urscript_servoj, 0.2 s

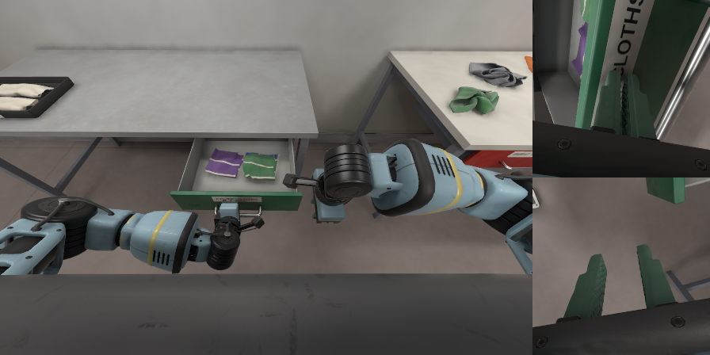R joints 91 38 -79 128 62 -98 -5, 397 -133 859, 16 -1 -99, 99 0 16, 30. L joints 82 29 -110 113 -12 -86 19, 473 102 743, 85 0 -53, -53 0 -85, 4. Torso joints 412. Base. Head 0 55. Camera 182 0 1308, 57 0 -82, 0 -100 0
servoj([1.5847, 0.6659, -1.3762, 2.2347, 1.0808, -1.7095, -0.0792]) # right
rq_move(185) # right
servoj([1.4318, 0.5075, -1.9183, 1.9734, -0.2013, -1.5042, 0.3244]) # left
rq_move(245) # left
set_torso([0.412])
set_base([0.000, 0.000, 0.0000])
set_head([-0.0012, 0.9600])

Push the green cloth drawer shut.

servoj([1.5850, 0.6659, -1.3757, 2.2335, 1.0812, -1.7089, -0.0804]) # right
servoj([1.4551, 0.4989, -1.8917, 1.9038, -0.1655, -1.4341, 0.3098]) # left
rq_move(239) # left
set_head([-0.0001, 0.9593])
